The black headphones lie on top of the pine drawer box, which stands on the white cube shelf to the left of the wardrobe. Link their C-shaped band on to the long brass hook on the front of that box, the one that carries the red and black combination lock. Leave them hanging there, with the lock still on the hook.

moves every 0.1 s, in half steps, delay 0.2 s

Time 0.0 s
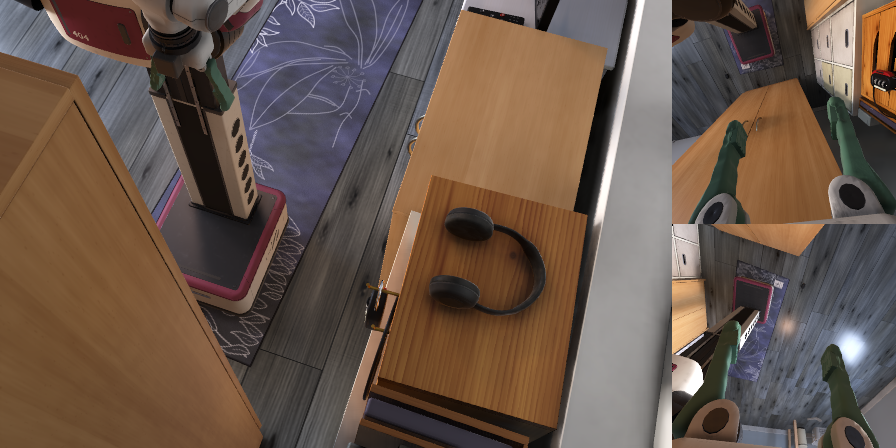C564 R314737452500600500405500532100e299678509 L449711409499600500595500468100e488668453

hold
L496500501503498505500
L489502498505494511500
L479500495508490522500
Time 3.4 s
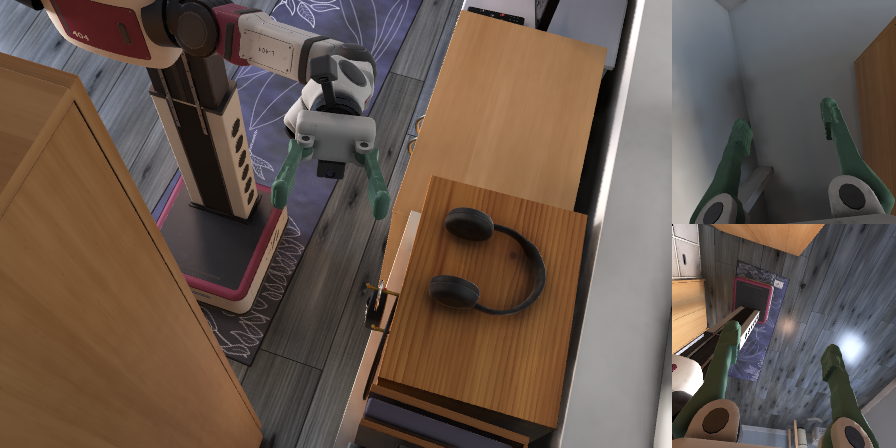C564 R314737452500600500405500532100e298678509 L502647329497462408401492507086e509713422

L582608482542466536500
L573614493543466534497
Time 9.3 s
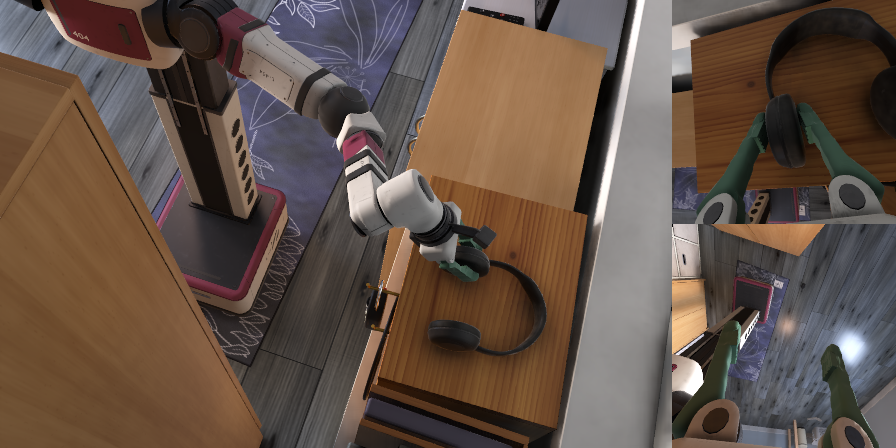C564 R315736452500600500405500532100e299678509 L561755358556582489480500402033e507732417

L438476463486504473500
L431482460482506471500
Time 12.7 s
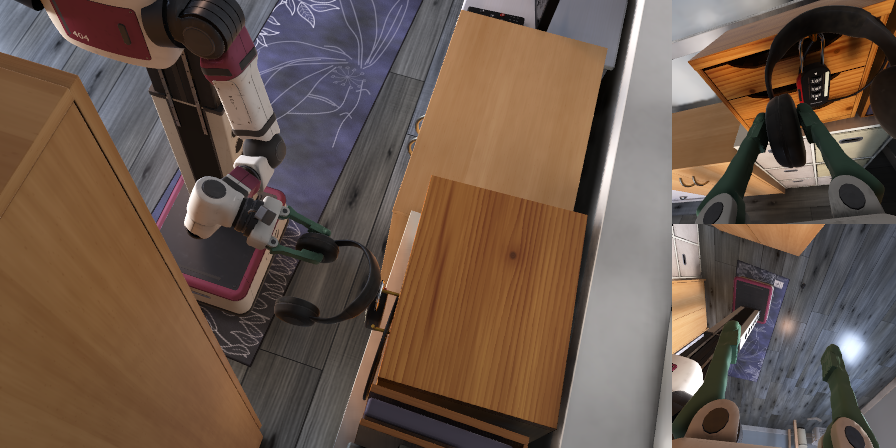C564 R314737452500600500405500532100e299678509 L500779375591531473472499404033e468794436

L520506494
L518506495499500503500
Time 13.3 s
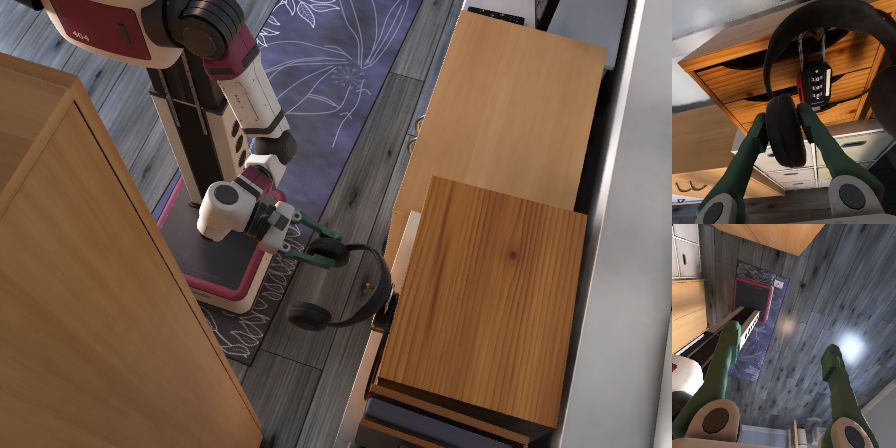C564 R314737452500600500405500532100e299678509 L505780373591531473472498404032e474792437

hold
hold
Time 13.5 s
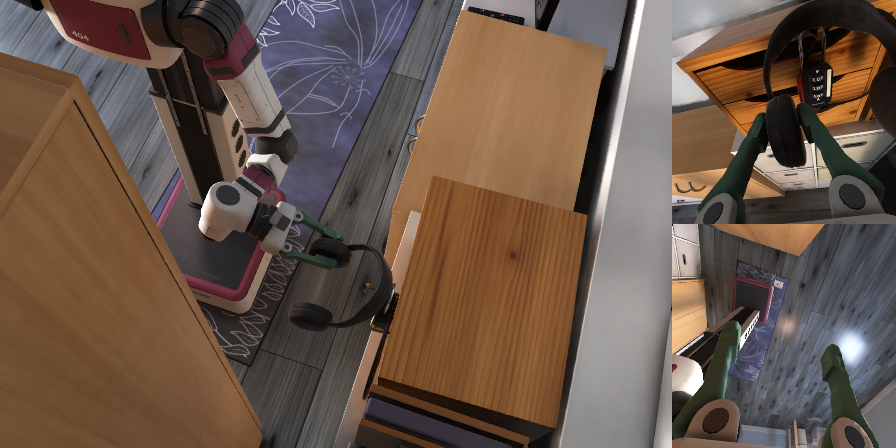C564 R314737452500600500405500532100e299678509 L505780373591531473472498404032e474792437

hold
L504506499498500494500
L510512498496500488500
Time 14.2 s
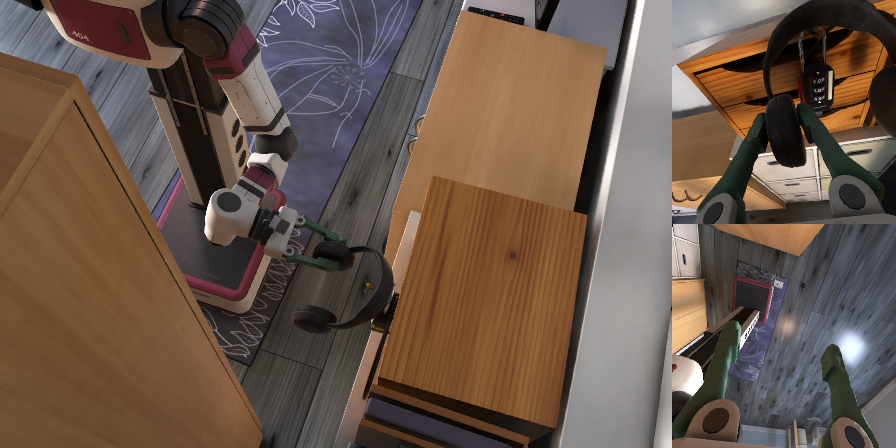C564 R314737452500600500405500532100e299678509 L507783372594522473472498404032e474793440

L523522494492502471500
L524520493491502470500
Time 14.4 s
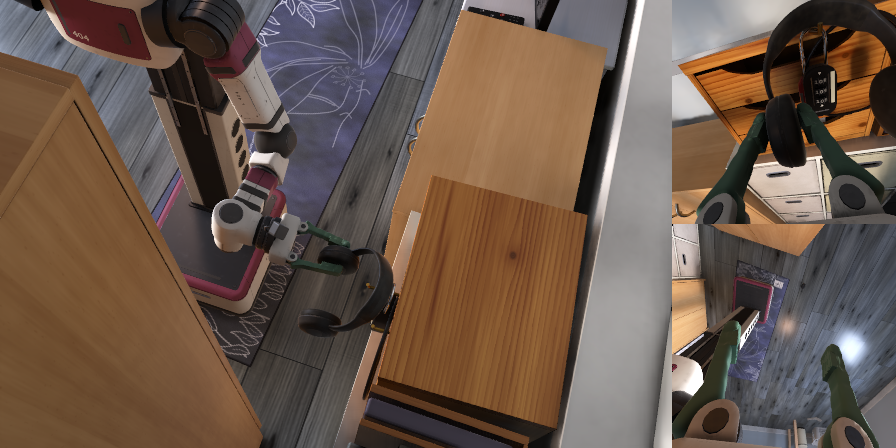C564 R314737452500600500405500532100e299678509 L509786372596510472472498404032e473794443

L525518495491500470500
L527516493492500471500
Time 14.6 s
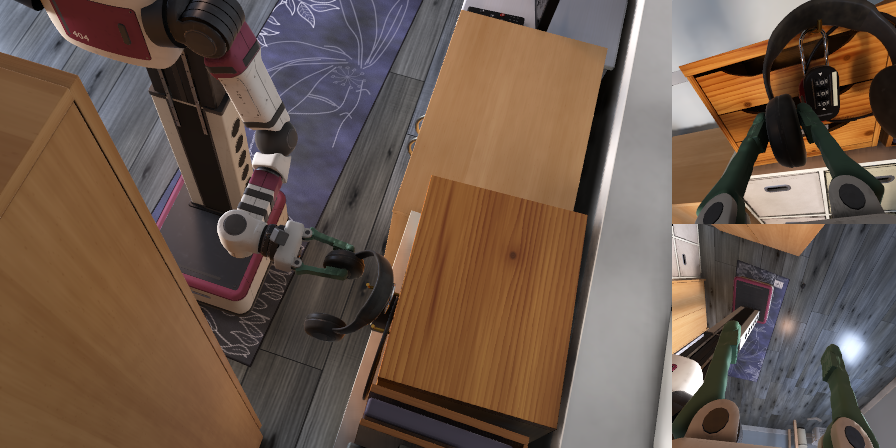C564 R314737452500600500405500532100e298678509 L511788371596502472472498404032e474794444

L529514492491500472500
L529514492491500472500
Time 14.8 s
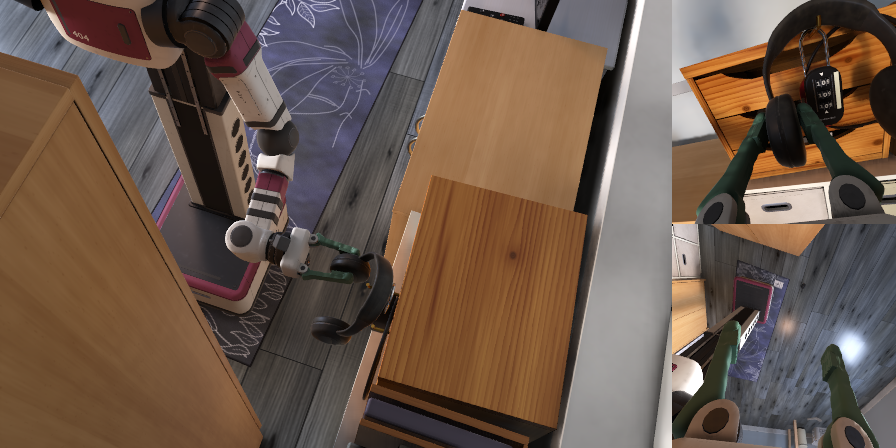C564 R314737452500600500405500532100e298678509 L515791370595486472472499404032e474793443

L529512492492500471500
L529510492493500473500
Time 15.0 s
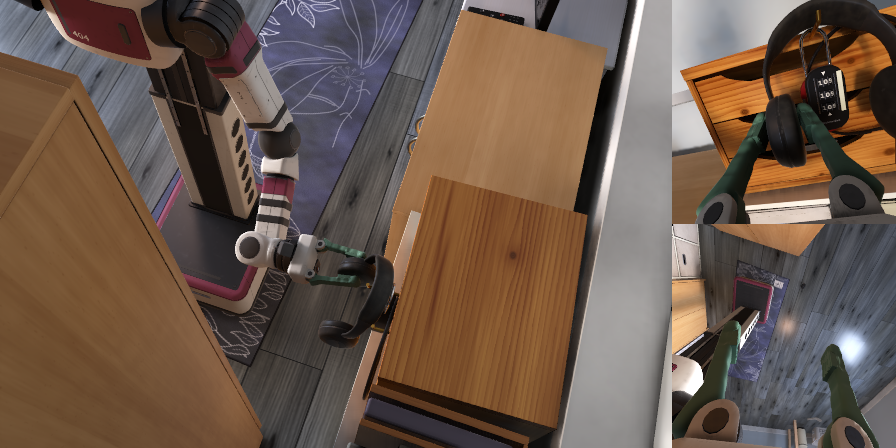C564 R314737452500600500405500532100e298678509 L518792369593475473472499404032e475793441

L529510492493500476500
L527510493491500477500
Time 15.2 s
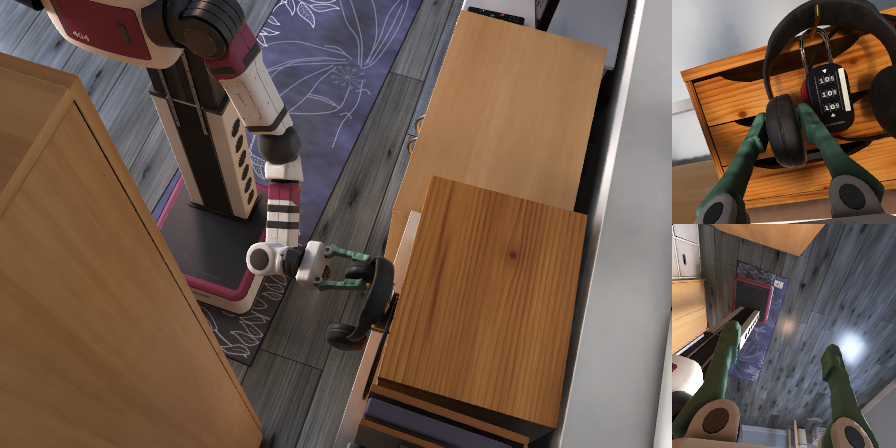C564 R314737452500600500405500532100e298678509 L520794369590466474472499404032e475791438

L521508495493500483500
L513506498498500489500
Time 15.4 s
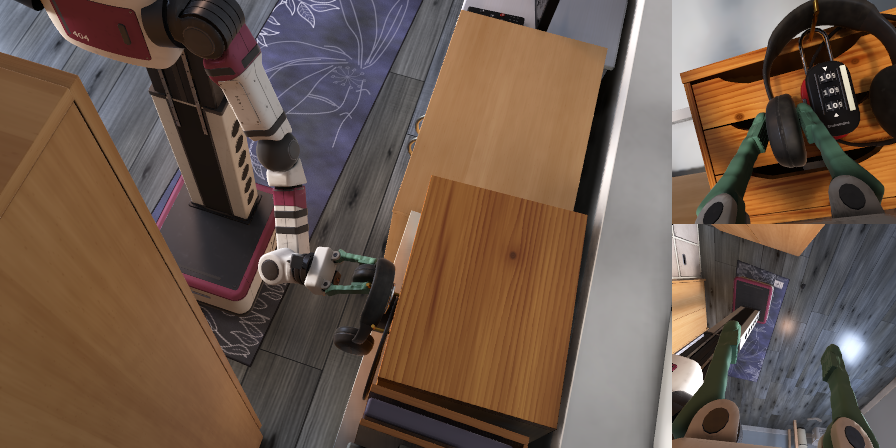C564 R314737452500600500405500532100e298678509 L523795368586456474471500404032e475789432

hold
hold
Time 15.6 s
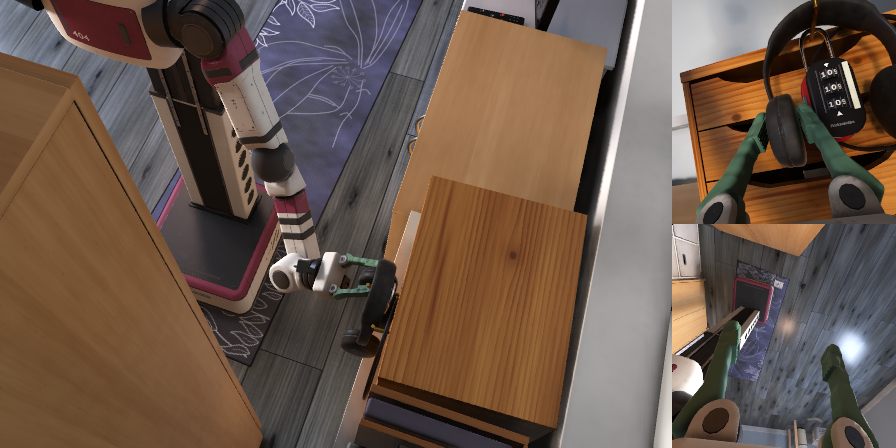C564 R315736452500600500405500532100e298678509 L526796367581447476471499404032e472786424

hold
L502502503499500498500
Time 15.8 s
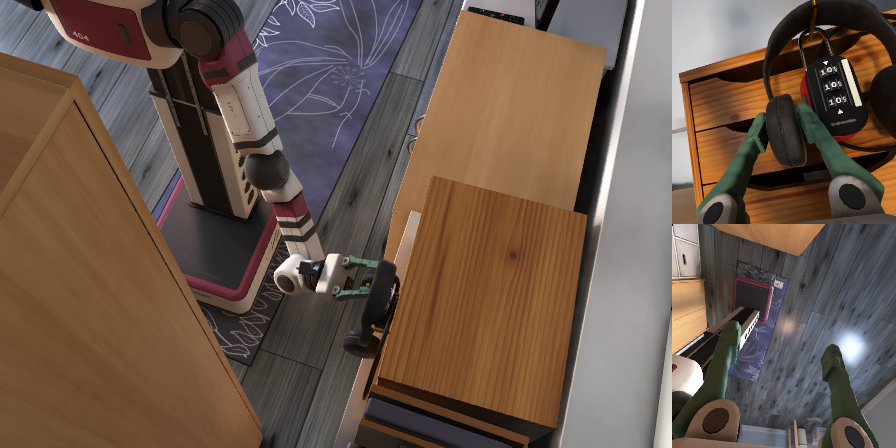C564 R314737452500600500405500532100e299678509 L527796366579444476471500404032e471784420

hold
hold
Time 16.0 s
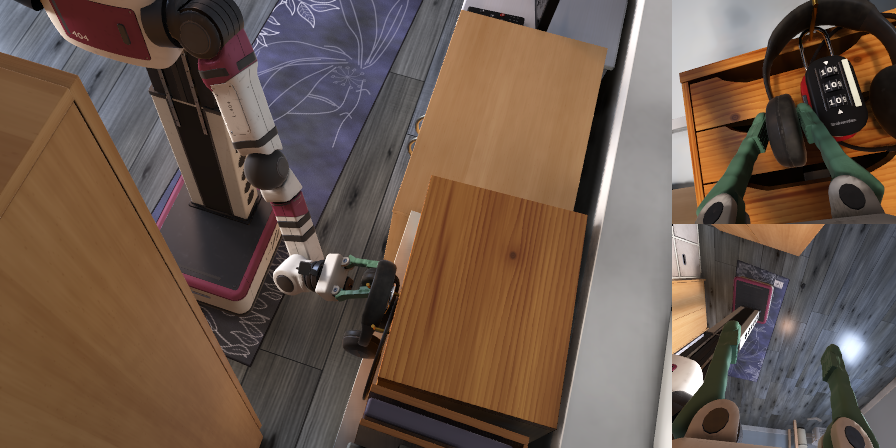C564 R314737452500600500405500532100e299678509 L527796367580445476471500404032e471784420

L499500498500500500522
hold
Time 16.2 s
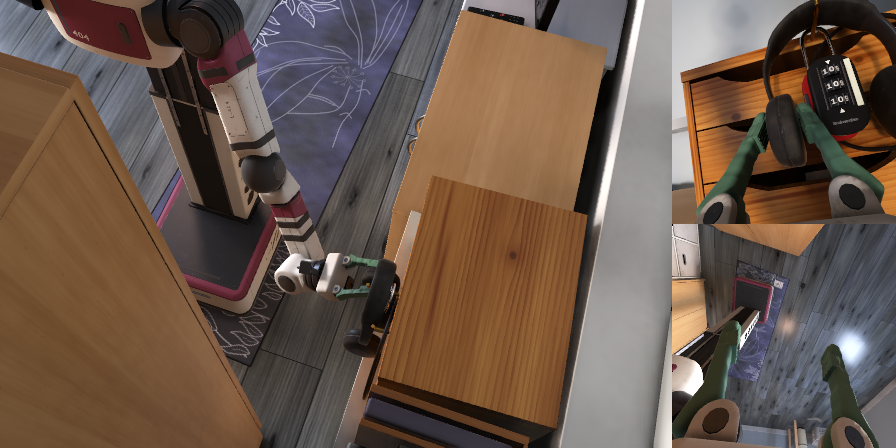C564 R314736452500600500405500532100e299678509 L527796367579444476470500404032e469783417

hold
hold
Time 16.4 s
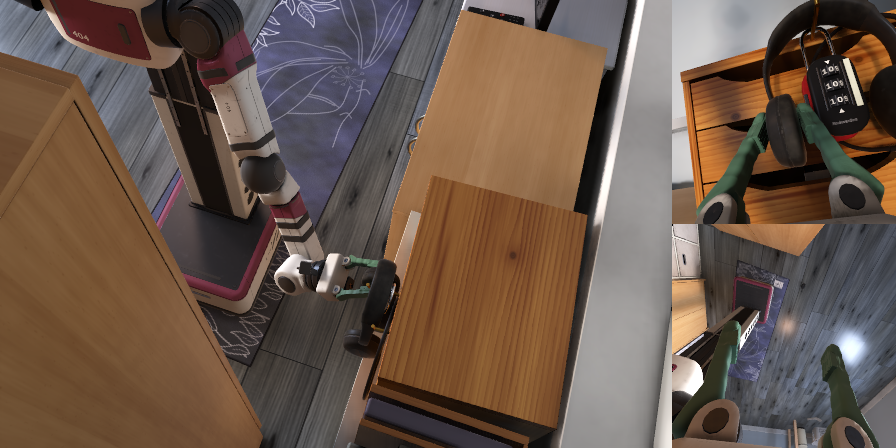C564 R314737452500600500405500532100e299678509 L527796367579444476470499404032e469783417

hold
hold
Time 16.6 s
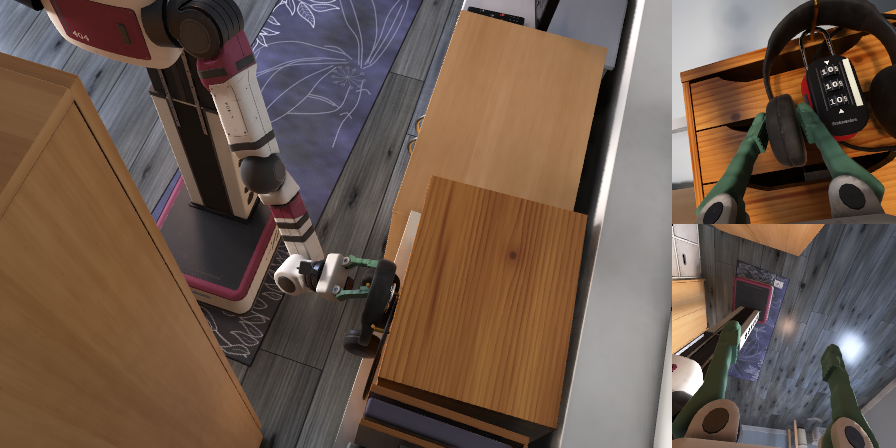C564 R314737452500600500405500532100e299678509 L527796367579444476470500404035e469783417

hold
L494502502
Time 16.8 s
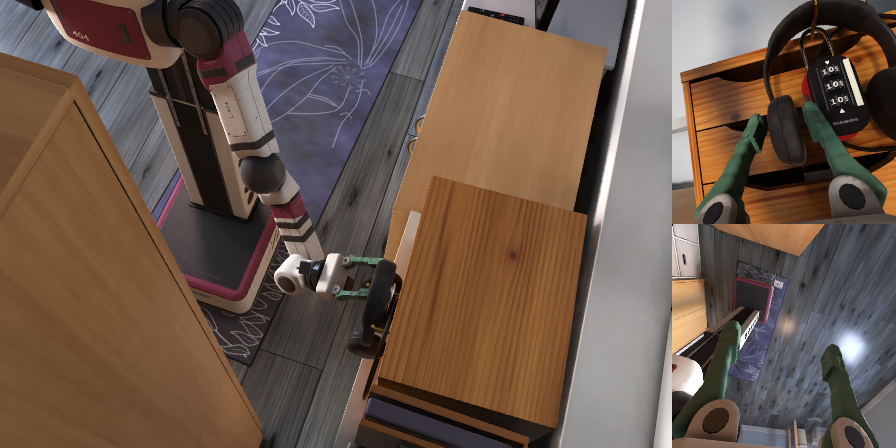C564 R314737452500600500405500532100e299678509 L527796367579444476470500404051e469783417

L486504505500498500500
L473506507
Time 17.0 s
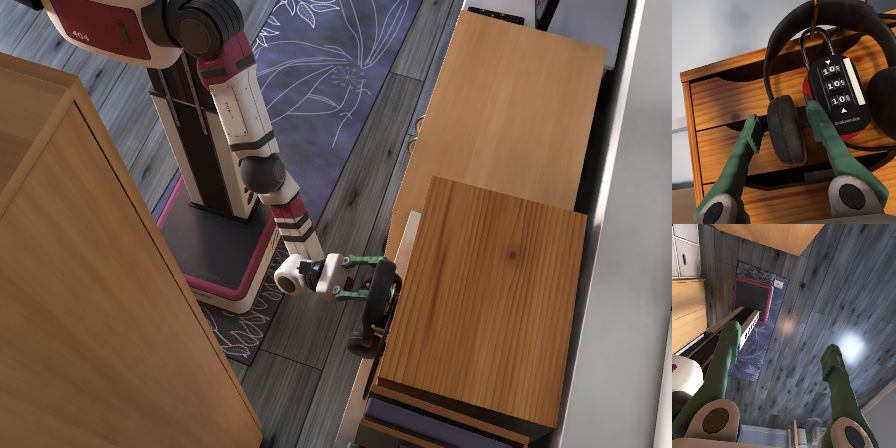C564 R314737452500600500405500532100e299678509 L527796367579444476470500404055e469783417

L459506511
L448504516
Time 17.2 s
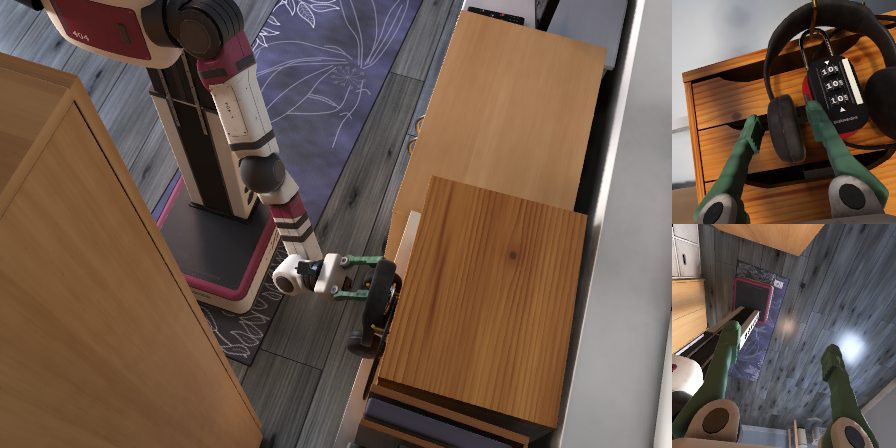C564 R314737452500600500405500532100e299678509 L526797367579444476471500404055e469784418

L439502520
L434500521
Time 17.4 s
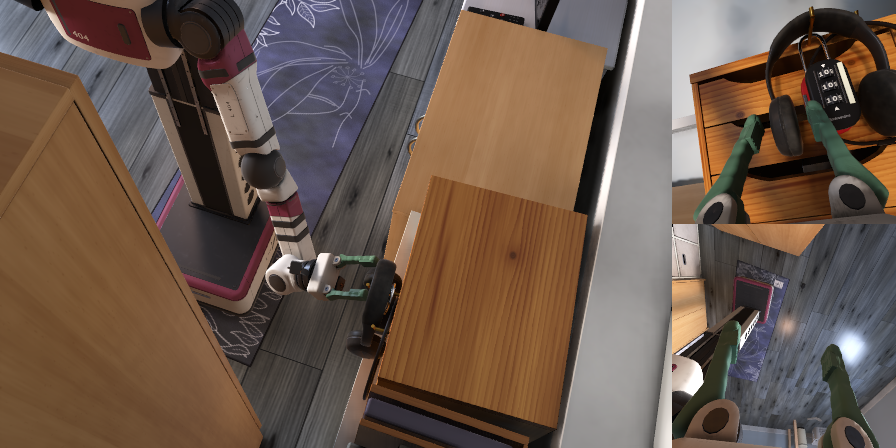C564 R314737452500600500405500532100e299678509 L521798368580444476471500404055e469787423

L433500519
L443500515
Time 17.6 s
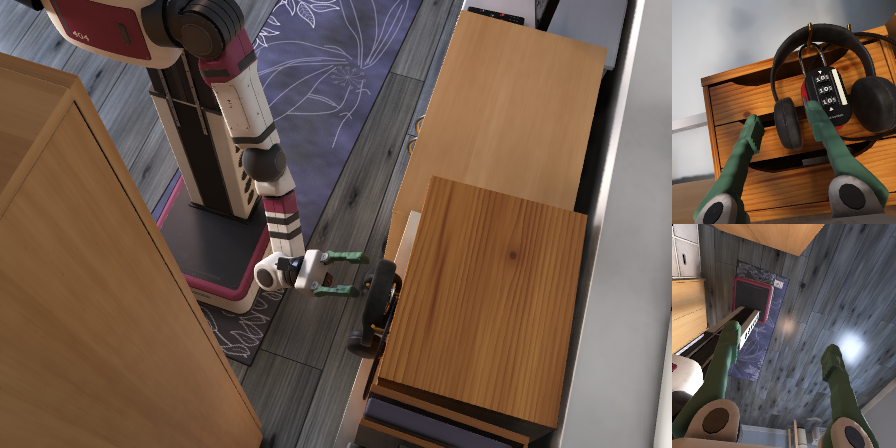C564 R314737452500600500405500532100e299678509 L515798370580444476471500404055e468790428

L457500512
L476500507
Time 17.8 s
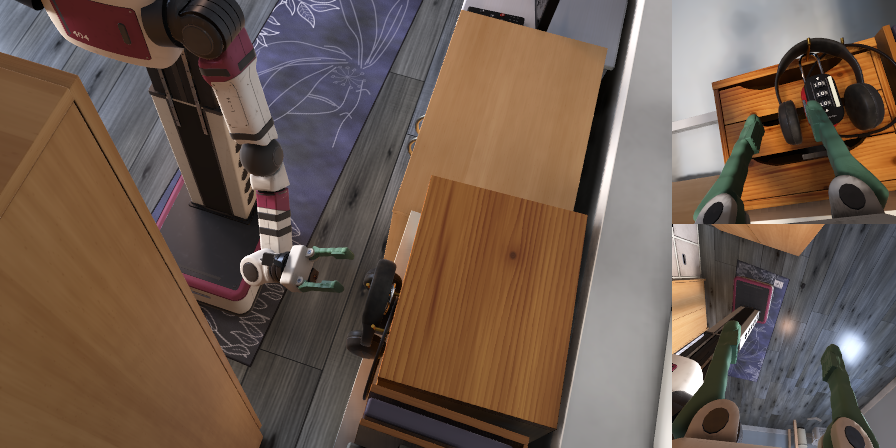C564 R314737452500600500405500532100e299678509 L507798372580445476471500404055e466793432

hold
hold
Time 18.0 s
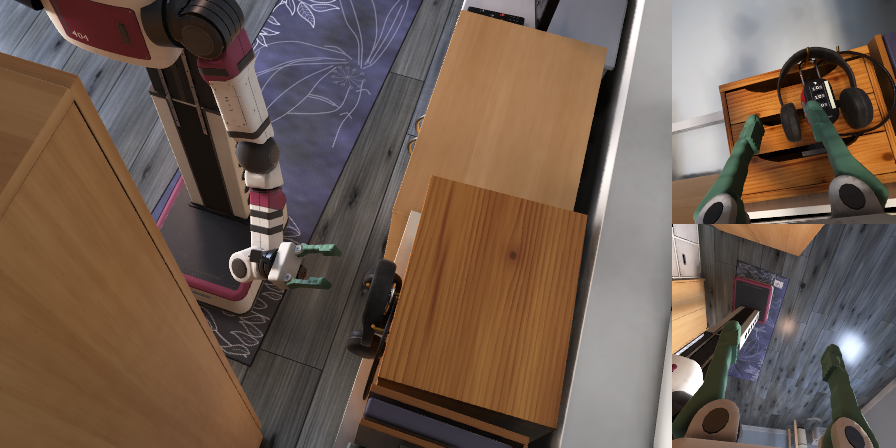C564 R314737452500600500405500532100e299678509 L502798374580444476471500404055e464794435

hold
hold
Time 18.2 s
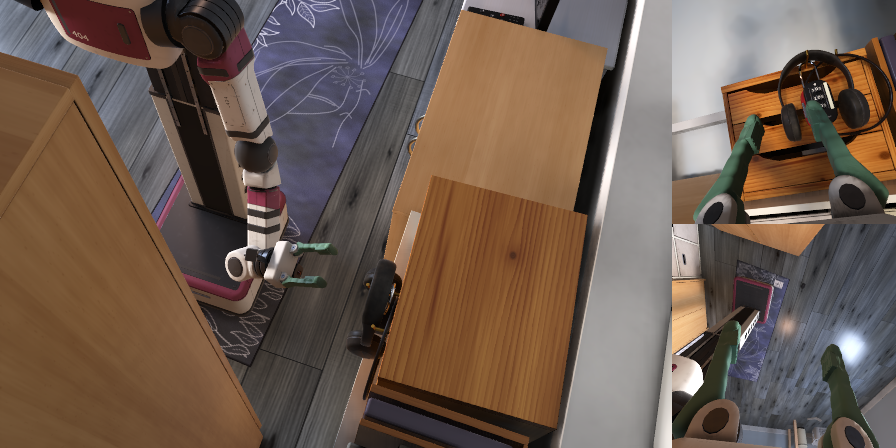C564 R314737452500600500405500532100e299678509 L501798374579444476471500404055e464794435

hold
L500500500
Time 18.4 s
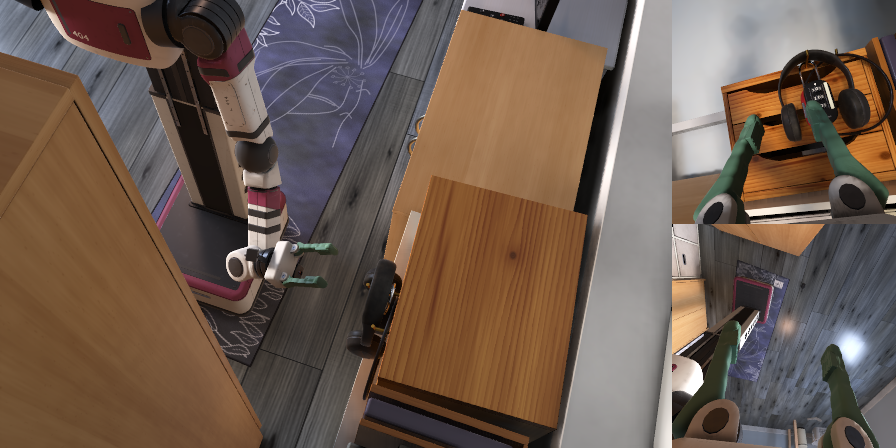C564 R314737452500600500405500532100e299678509 L501798374579444476471500404055e464794435

L502502499
hold
hold
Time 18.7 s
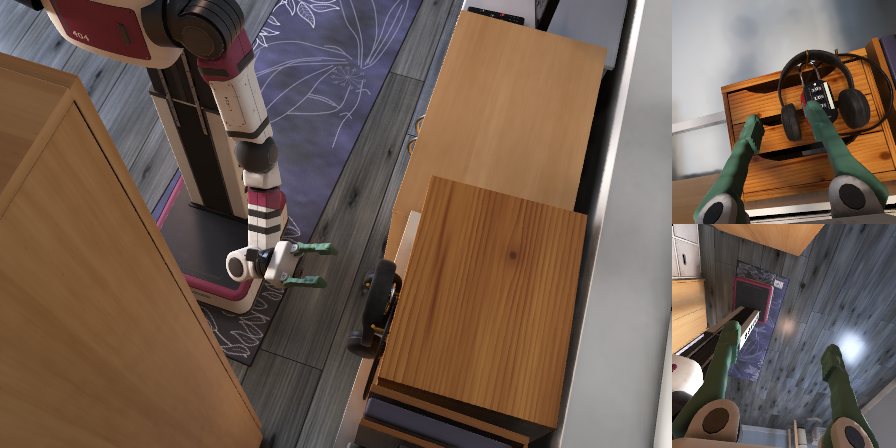C564 R314737452500600500405500532100e299678509 L501798374579444476471500404055e464794435

hold
hold
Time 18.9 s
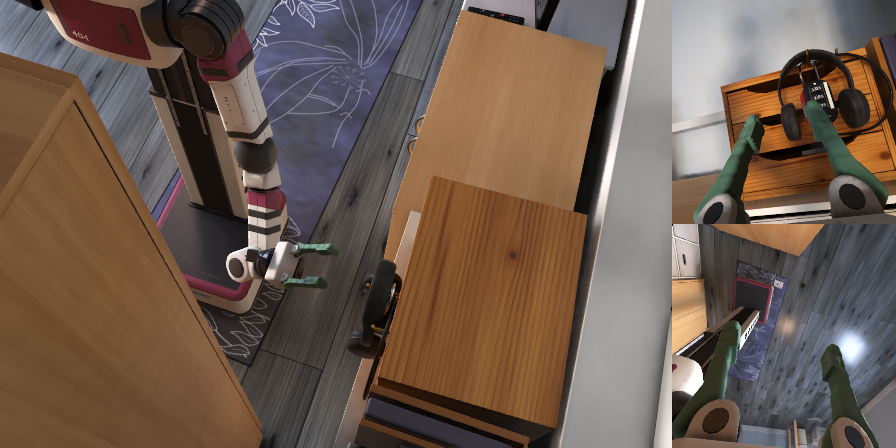C564 R314737452500600500405500532100e299678509 L501798374579444476471500404055e464794434

hold
hold
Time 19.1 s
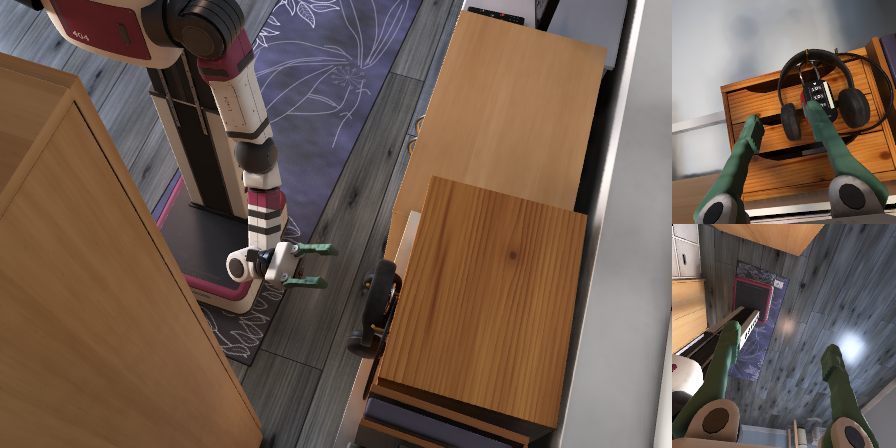C564 R314737452500600500405500532100e299678509 L502798374579444476471500404055e464794434

hold
hold
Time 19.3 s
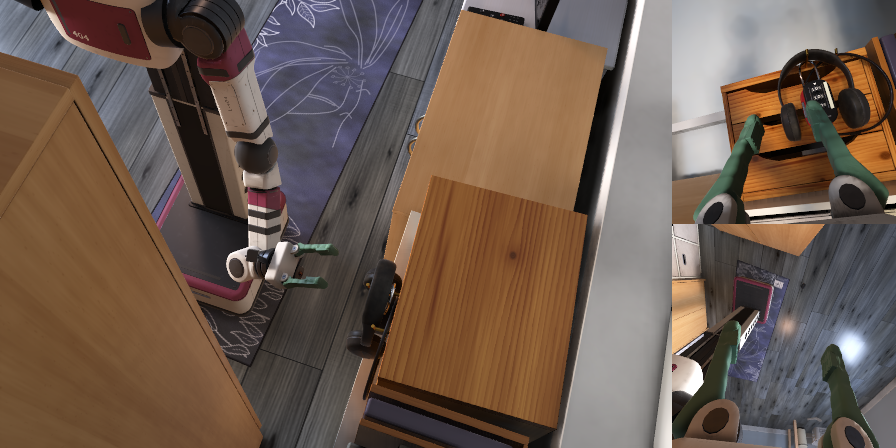C564 R314737452500600500405500532100e299678509 L502798374579444476471500404055e464794434

hold
hold
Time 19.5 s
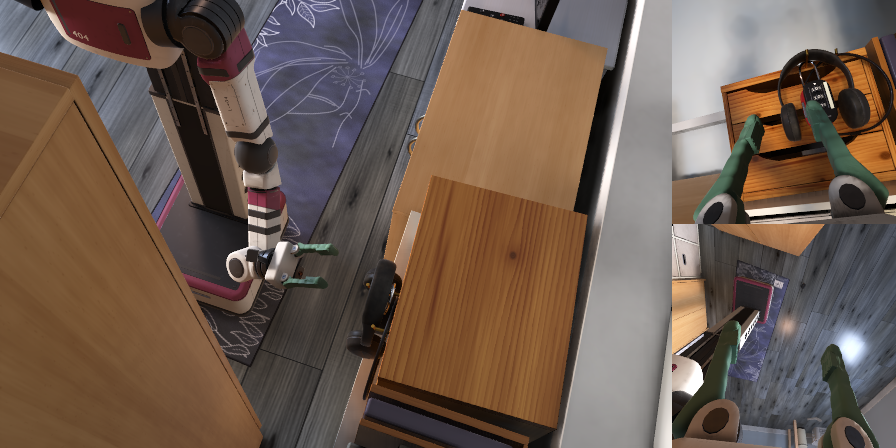C564 R314737452500600500405500532100e299678509 L502798374579444476471500404055e464794434

done
